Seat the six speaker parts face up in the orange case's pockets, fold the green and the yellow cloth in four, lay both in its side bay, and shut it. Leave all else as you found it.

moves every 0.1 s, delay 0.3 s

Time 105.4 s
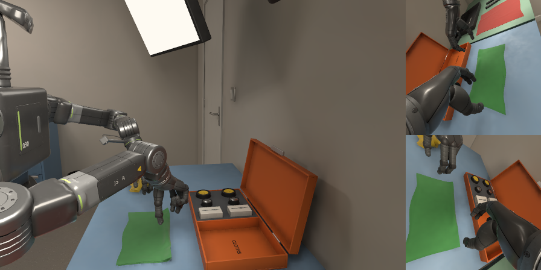C511 R475593430500600500546500589058t515510624i524583625m507583625r490540566l478539560e422553345 L445593479500600500432500574058t515490624i524417625m506417625r490460566l479461560e397546569

R495508514500489500500 L497507484500510500500
R494511519500486500500 L497511478500515500500
R493513523500483499500 L496513474500517500500
R493513524500482499500 L495513473499518500500
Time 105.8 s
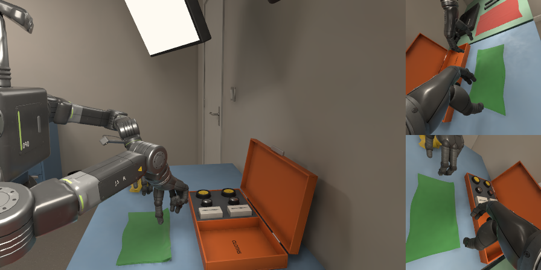C511 R475595432500600500540500591058t515510624i524583625m507583625r490540566l478539560e424554347 L445595477500600500436500577058t515490624i524417625m506417625r490460566l479461560e399547567

R492513524500481500500 L495513473499518500500
R492513523500481500500 L495514473500518500500
R493514522500482500500 L495514474500518500500
R494514519500484500500 L496514477499517499500
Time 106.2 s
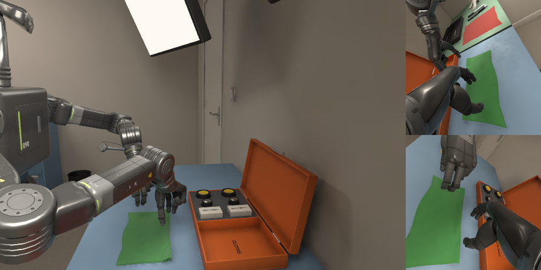C511 R473600441500600500520500598058t515510624i524583625m507583625r490540566l478539560e427557353 L444600468499600500454500589058t515490624i524417625m506417625r490460566l479461560e404549562

R495515515500486500500 L497515481499514499500e512505483
R496518513500491500500 L498518486500508500500
R496521511 L499521489
R497521508e498507507 L499522492
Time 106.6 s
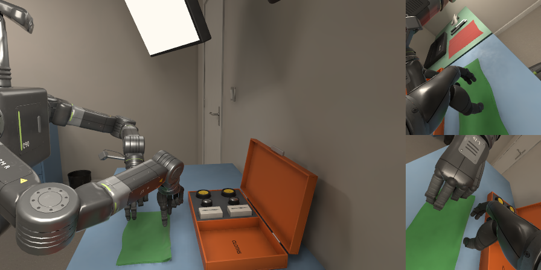C511 R471606450500600500494500600058t515510624i524583625m507583625r490540566l478539560e431561363 L442606457500600500479500598058t515490624i524417625m506417625r490460566l479461560e411553553

R498518505 L499519495
R498511502 L499511498
hold
R500499500
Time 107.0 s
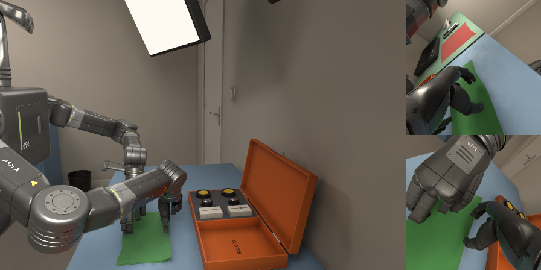C511 R470616455500600500486500599058t515510624i524583625m507583625r490540566l478539560e432565369 L441616452499600500486500599058t515490624i524417625m506417625r490460566l479461560e413558547

hold
hold
R500500500 L500501500
R499503500 L499503500
R499504500 L499504500
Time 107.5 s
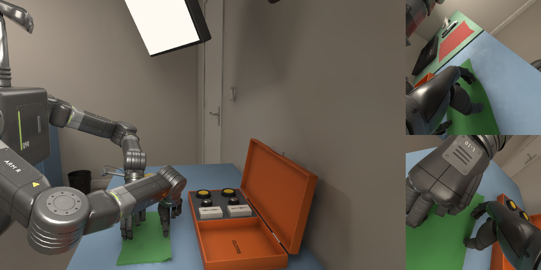C511 R470618455500600500486500599058t515510624i524583625m507583625r490540566l478539560e431565370 L441618451500600500486500599058t515490624i524417625m506417625r490460566l479461560e412558547

R499504500t500504500i500496500m500497500 L499503500t500496500i500503500m500502500
R499504499t500506500i500494500m500495500 L499504500t500494500i500505500m500505500
R499505499
R499505499500500500500i500495500m500495500 Li500505500m500504500
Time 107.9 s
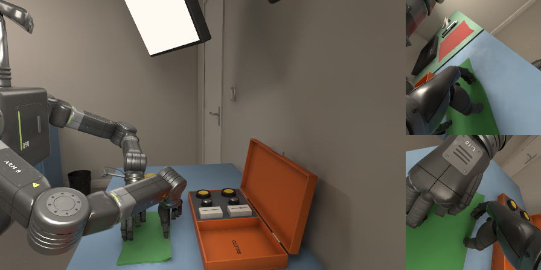C511 R470619455500600500486500599058t515510624i524583625m507583625r490540566l478539560e431566370 L441619451500600500486500599058t515490624i524418625m506417625r490460566l479461560e412559547

Rt500505500i500495500m500495500 Lt500495500i500505500m500504500
Lm500504500
R499504499i500496500m500496500 Lt501495500i500504500m500504500
Rt500505500i500496500m500496500 Li500504500m500504500
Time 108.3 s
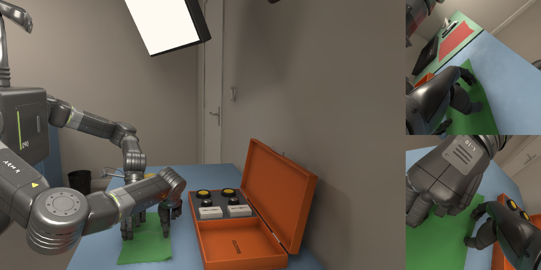C511 R470619455500600500486500599050t515513624i524577625m507577625r490540566l478539560e431566370 L441619451500600499486500599050t515487624i524422625m506422625r490460566l479461560e412559547

Rt500505500i500496500m500496500 Lt501495500i500504500m500504500
Rt500505500i500496500m500496500 Li500504500m500504500
Rt500505500i500496500m500496500 Lt500495500i500504500m500504500
Rt500505500i500496500m500496500 Lt500495500i500504500m500504500
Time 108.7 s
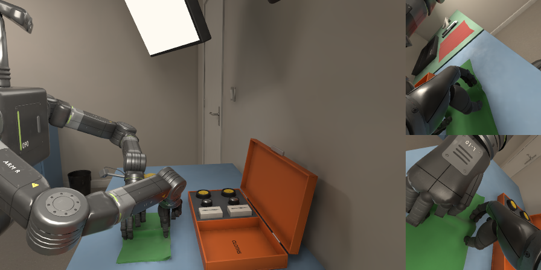C511 R470619455500600500486500599042t515515624i524572625m507572625r490540566l478539560e431566370 L441619451500600500486500599042t515484624i524427625m506427625r490460566l479461560e412559547

Rt500506500i500496500m500496500 Li500504500m500504500
Ri500496500m500496500 Lt501495500i500503500m500504500
Rt500506500i500496500m500496500 Lt501495500i500503500m500504500
Rt500506500i500496500m500496500 Lt501495500i500503501m500504501
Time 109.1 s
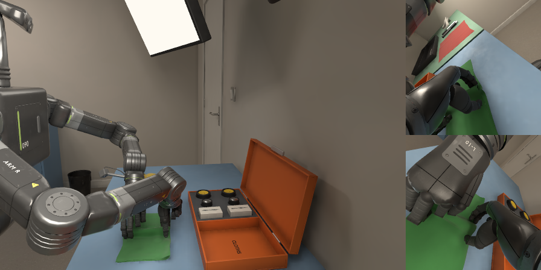C511 R470619455500600500486500599036t515517624i524569625m507567625r490540566l478539560e431566370 L441619451500600500486500599036t514481624i524431625m506431625r490460566l479461560e412559547

Rt500506500i500496500m500496500 Lt501494500i500503501m500504501
Rt500507499i500496500m500496500 Li500504500m500505500
Ri500496500m500496500 Lt500494500i500506500m500506500
Rt500506500i500496500m500495500 Lt500494500i500505500m500505500
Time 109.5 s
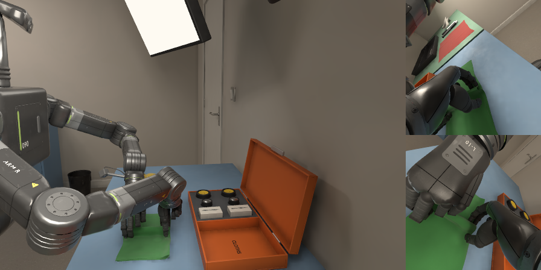C511 R470619455500600500486500599028t515520625i524564625m507563625r490540566l478539560e431566370 L441619451500600500486500599028t515478624i524435625m506435625r490460566l479461560e412559547

Rt500505500i500496500m500495500 Lt500494500i500505500m500505500
Ri500496500m500495500 Lt501494500i500505500m500505500
R499505499t500506500i500496500m500495500 Lt501494500i500505500m500505500
Rt500507500i500496500m500495500 Lt501494500i500505500m500505500
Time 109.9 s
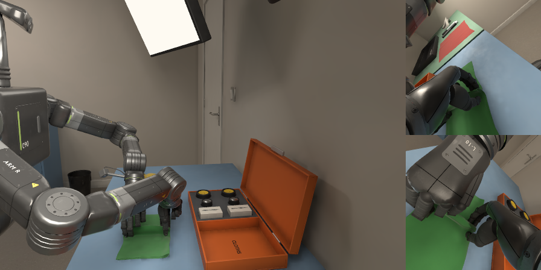C511 R470619456500600500486500599018t515525624i524559625m507558625r490540566l478539560e431566370 L441619451500600499486501599016t514472625i523441625m506441625r490460566l479461560e412559547

Rt500502500i499496500m500494500 Lt500494500i500505500m500505500
R499505499i499495500m500494499 Lt500493500i500505500m500506500
Ri500495500m499494499 L499504501t500498499i500505499m500506499
Ri500494499m499499499 Lt501494498i500502499m500503498
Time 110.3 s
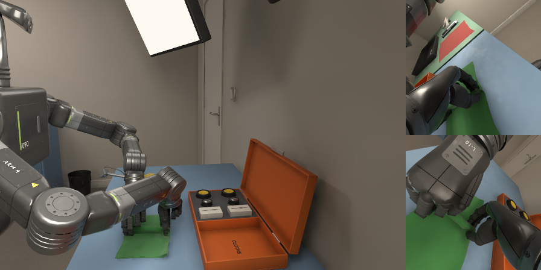C511 R470619455500600500486500599013t515526625i524555625m507553626r490540566l478539560e431566370 L441619451500600500486500599006t515468625i523447625m506446626r490460566l479461560e412559547

Rt500505499m499498499 Lt501490498i499504499m499504498r500499498l500500498
Rt500510498i499497499m500496498r500500499l501500499 Lt501489498r500500497
R499504498r500500497l501500497 Ll500500497
Lr500500497
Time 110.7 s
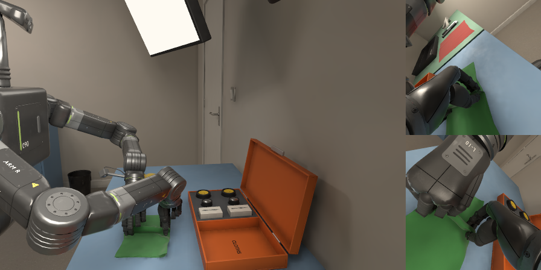C511 R470619456500600500486500599011t515525625i525551626m506551626r490540566l478539560e431566370 L441619451500600500486500599003t515467625i524450625m507449626r490460566l479461560e412559546

R500504499i499498499r500500497 Ll500499498
Rr500501498l500501498 Lr500499498
Rr500501498
R500502499 L498502501r500499499
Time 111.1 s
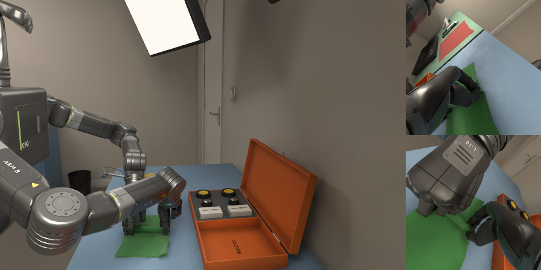C511 R470619456500600500486500599010t515526625i524551626m507550626r490540563l479539557e431566370 L441619451500600500486500599002t514466625i524450626m506448626r490460562l479461557e412559547

R500492499 L499492501l501500499
R500480499500499500500r500500499 L499480501500499500500
R501468498500499499500 L501469499500498499500
R502463497500499498500 L503463497500497498500
R507458496501501497500 L507458495501497497500
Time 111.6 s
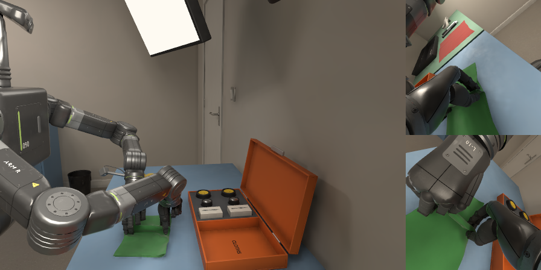C511 R470617455500600500486500599006t515529624i524551625m507549625r490541561l479540555e431566370 L441617451500600500486500599002t514466625i524450626m506448626r490459561l479460555e413558547

R511455494501503496500 L511454493501497496500
R514453492501504495500 L514453492501496495500
R516453490502504494500t500506499e506477491 L516454491501496494500e514473491
R521458487502504494500 L521458487501496494500e515475487
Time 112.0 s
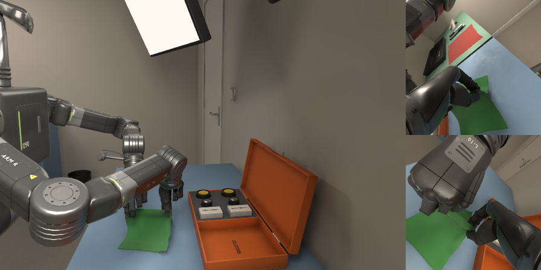C511 R473598453504600501487500599006t516529624i524551625m507549625r490541561l479540555e434558366 L445598449504600501481500598002t514466625i524450626m506448626r490459561l479460555e416549547

R526464484502505493500 L527465483501495493500e516479480
R533473479502505493500t500506499i499497499 L533474479500495492500e516485475
R537482476503506492500 L537482477500495491500
R539491474503506492500m499496499 L539491475500495491500
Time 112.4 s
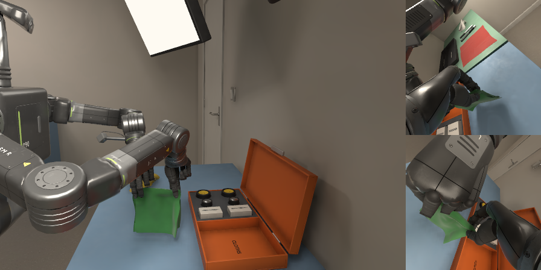C511 R481583449512599502492499600006t516529624i524551625m507549626r490541561l479540555e435551363 L452582445511599502476501597002t514466625i524450626m506448626r490459561l479460555e421541543

R539497473503506492500 L540496474500495492500
R540499473503505493500t499506499 L540499473500495492500
R539500474503505493500 L540500474500496491500
R540500474503506492500m500496498 L540501474500496491500
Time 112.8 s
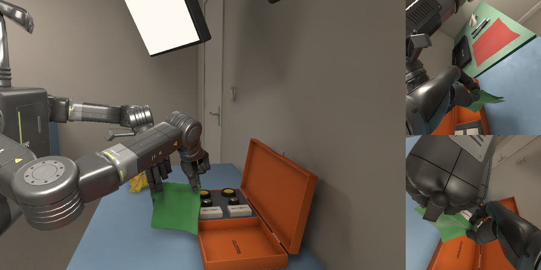C511 R499576436525597505501495600004t516530625i523550625m506549626r490541561l479540555e435547359 L471576432524597503468505595002t514466625i524450626m506448626r490459561l479460555e428536528

R540500474502506492500t499506498i500497499 L540501475500495491500e506497461
R540500475502506492500 L540501475499495491500e505489460
R540500477503505493500 L540501477499496491500e503490459
R539505484502504494500t499507499 L539505484500497493500
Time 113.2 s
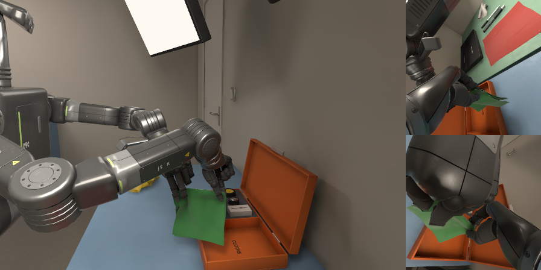C511 R514576425534594506508491599004t516530625i523549625m507549626r490541561l479540555e434547359 L486576422533594505463508593002t514466625i524450626m506448627r490459561l479460555e430536515

R536508492501503496500 L536509492500498495500
R531509500 L531511500
R522509505 L523510505
R511505505 L512506505
